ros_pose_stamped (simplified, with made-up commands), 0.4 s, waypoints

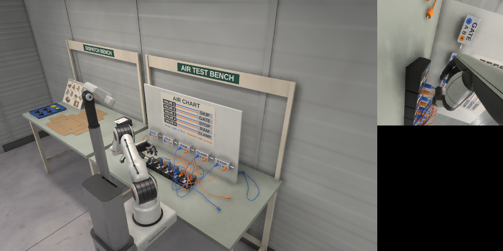R 487 393 948, 32 -88 -36, 95 32 6, 14, tips 24 42 154, 24 92 157, 9 62 105, -14 58 92, -30 55 84. Base. Camera -580 -872 2063, 67 58 -46, 65 -76 -2
pose: {position: {x: 0.4872, y: 0.3929, z: 0.9476}, orientation: {x: 0.497, y: 0.659, z: -0.308, w: 0.473}}
gripper: {position: 0.0137}
thumb: {thumb_x: 0.0243, thumb_y: 0.0418, thumb_z: 0.1544}
index: {index_x: 0.0244, index_y: 0.0918, index_z: 0.1568}
middle: {middle_x: 0.0091, middle_y: 0.0619, middle_z: 0.1050}
ring: {ring_x: -0.0144, ring_y: 0.0581, ring_z: 0.0925}
little: {little_x: -0.0304, little_y: 0.0551, little_z: 0.0841}
base: {forward: 0.0000, left: 0.0000, turn_left: 0.000}

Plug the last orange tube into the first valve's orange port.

pose: {position: {x: 0.4869, y: 0.3973, z: 0.9568}, orientation: {x: 0.497, y: 0.658, z: -0.309, w: 0.474}}
gripper: {position: 0.0163}
thumb: {thumb_x: 0.0243, thumb_y: 0.0388, thumb_z: 0.1544}
index: {index_x: 0.0244, index_y: 0.0948, index_z: 0.1558}
middle: {middle_x: 0.0083, middle_y: 0.0624, middle_z: 0.1045}
ring: {ring_x: -0.0145, ring_y: 0.0571, ring_z: 0.0935}
little: {little_x: -0.0304, little_y: 0.0551, little_z: 0.0850}
base: {forward: 0.0001, left: -0.0002, turn_left: 0.000}
